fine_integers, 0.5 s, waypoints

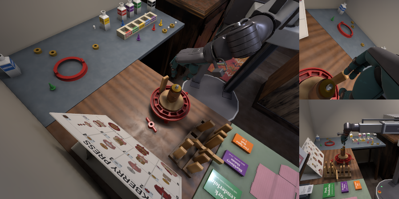R 619 -415 229, -2 -1 -100, -17 -99 2, 28, tips 15 26 122, 23 69 123, 6 69 122, -8 31 78, -18 32 69. Base. Camera 1023 -443 641, -53 -9 -85, -33 94 10
61855,-41481,22892,31165,-2647,-353,2780,1468,2612,12178,2345,6931,12268,600,6853,12237,-848,3092,7788,-1793,3197,6893,0,0,0

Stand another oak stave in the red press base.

66113,-32866,20385,30538,6348,-1039,2778,1485,2621,12180,2347,7001,12338,597,6860,12234,-855,3066,7726,-1790,3269,7037,-17,18,0
